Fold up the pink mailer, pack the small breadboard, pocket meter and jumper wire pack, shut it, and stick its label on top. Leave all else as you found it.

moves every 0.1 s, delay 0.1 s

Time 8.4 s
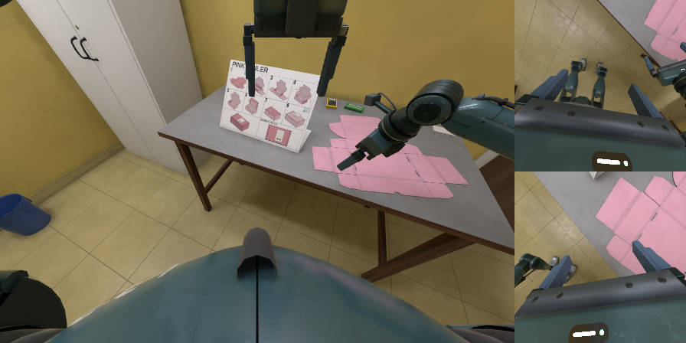C548 R566585345485594532582494556110e625543272 L513532327500600500600500500110e444490298 E500548

R478499500485520503500e482492531
R480498499486519501500e482490528
R482496499488517500500e482490525
R484496499490516498500e483490522
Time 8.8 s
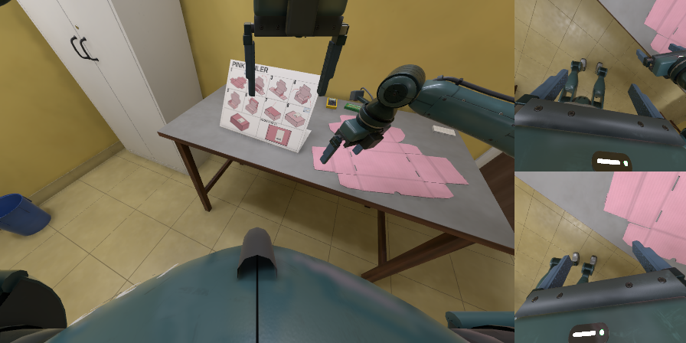C548 R557585345489598515595506532110e618540284 L513533327500600500600500500110e444490298 E500548

R487495499491515497500e485489519
R489494499492513496500e485490518
R491494498493511496500e487491513
R492494498495510497500e489490511 Le499497500
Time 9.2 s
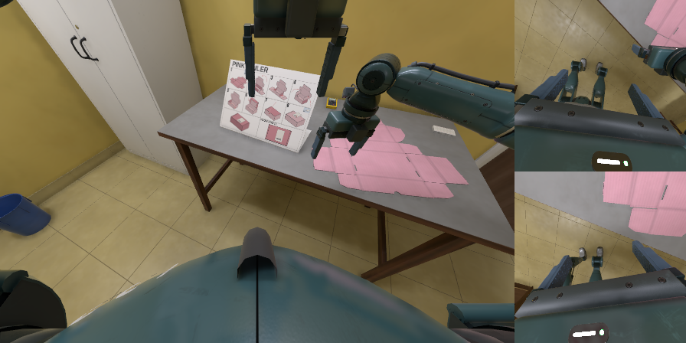C548 R553583344496600505599504512110e611536292 L513533327500600500600500500110e444490298 E500548

R494495499496508497500e490492509
R496496499497506497500e492494507
R497497499498505498500e494495505
R498498500
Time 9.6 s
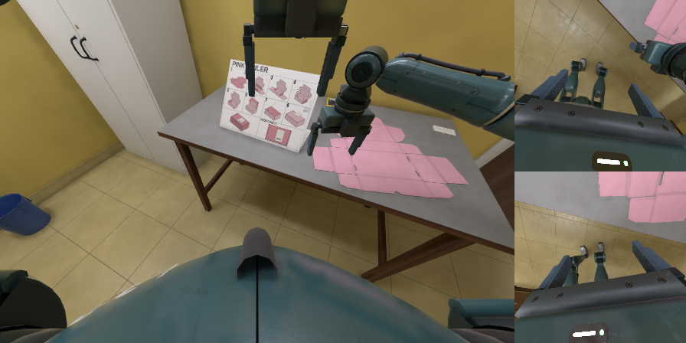C548 R551581344500600500600500502110e608533295 L513532327500600500600500500110e444489298 E500548

hold
R500500500500500500500
R500500500
hold
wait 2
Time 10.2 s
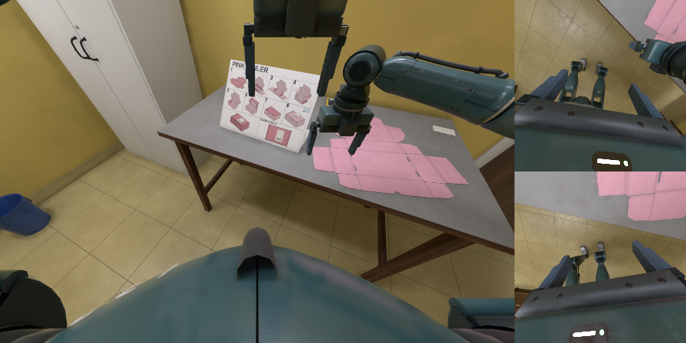C548 R550580344500600500600500501110e608532295 L513532327500600500600500500110e444489298 E500548

B501497499
B503493499
B504489498
B505487498
B505484497
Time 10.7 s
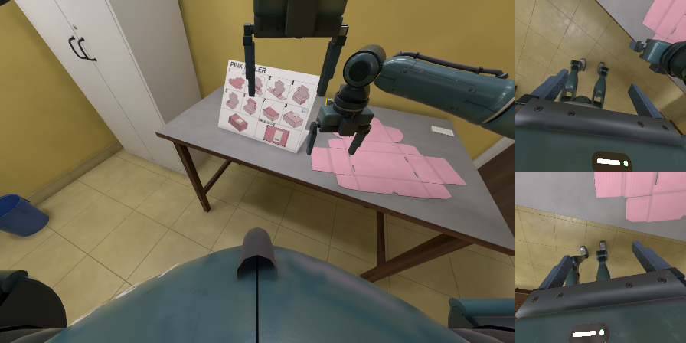C548 R550580344500600500600500501110e608532295 L513532327500600500600500500110e445489299 E500548

B507481497
B508478496
B509475496
B509473496
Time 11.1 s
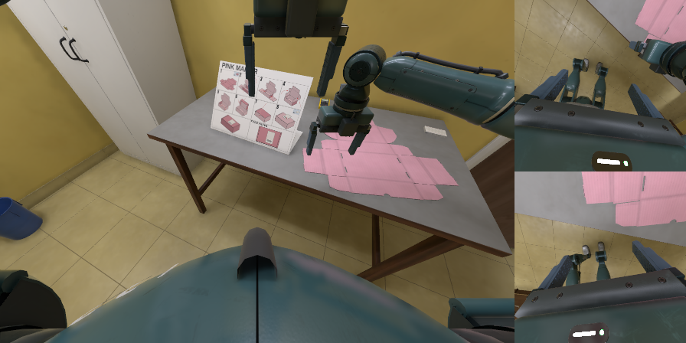C548 R550580344500600500600500501110e609532295 L513532327500600500600500500110e445489299 E500548

B510470495
B511468495
B513466494
B513465494
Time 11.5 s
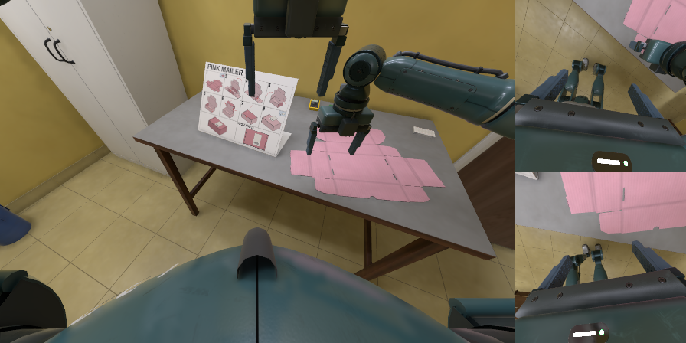C548 R550580344500600500600500501110e610532295 L513532327500600500600500500110e446489299 E500548

B513463494
B513462494
B514460493
B515460493
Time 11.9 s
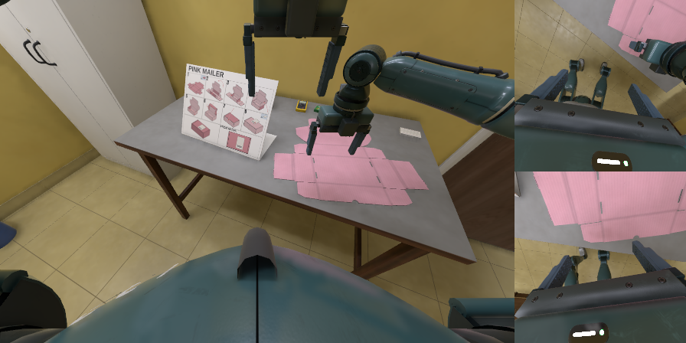C547 R550580344500600500600500501110e610532295 L513532327500600500600500500110e446489299 E500548

B515459493
B515459493
B514458493
B514459493
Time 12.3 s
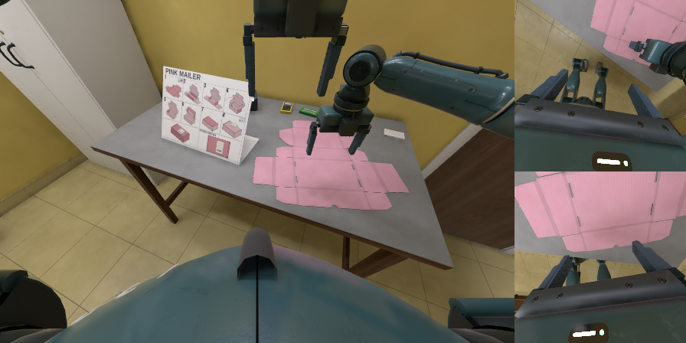C548 R550580344500600500600500501110e610532295 L513532327500600500600500500110e446489299 E500548

B514459493
B515460493
B514461494
B514462494
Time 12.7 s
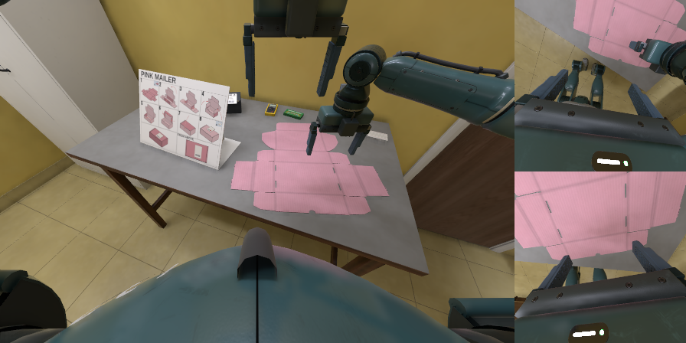C548 R550580344500600500600500501110e610532295 L513532327500600500600500500110e446489299 E500548

B513463494
B512465494
B511467494
B511470495
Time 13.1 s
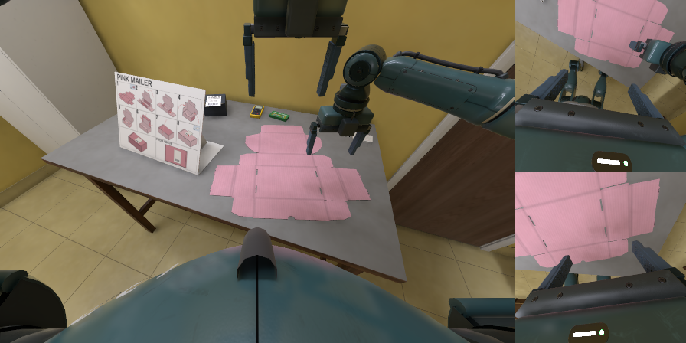C548 R550580344500600500600500501110e609532295 L513532327500600500600500500110e446489299 E500548

B511472495
B510474496
B508476496
B507479497
